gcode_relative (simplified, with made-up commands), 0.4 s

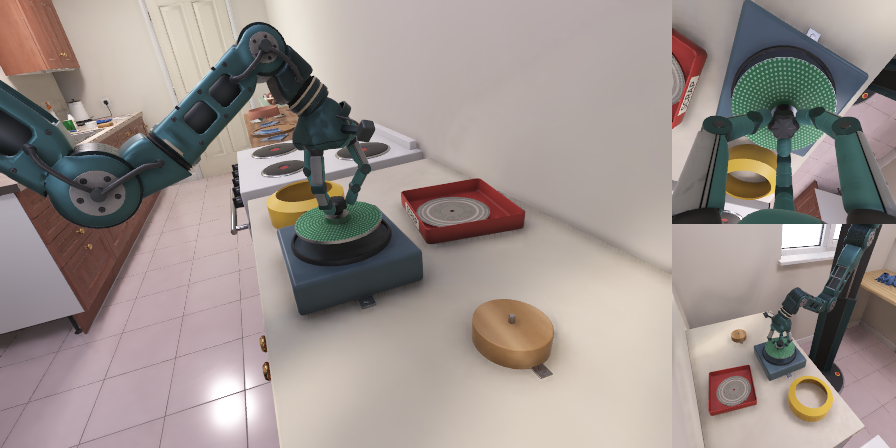R 496 -245 1033, -1 0 -100, -67 74 0, 34, tips 0 -26 153, 22 12 153, -22 13 153. Base. Camera 38 -553 1263, 74 51 -45, 50 -85 -15

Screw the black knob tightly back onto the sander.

G91 G1 X0.3 Y0.0 Z0.3 A-0.1 B0.0 C4.2 S15.5
M100 (thumb) 0.0 15.1 -7.2
M100 (index) -18.7 -11.0 -11.6
M100 (middle) 18.9 -11.1 -11.7
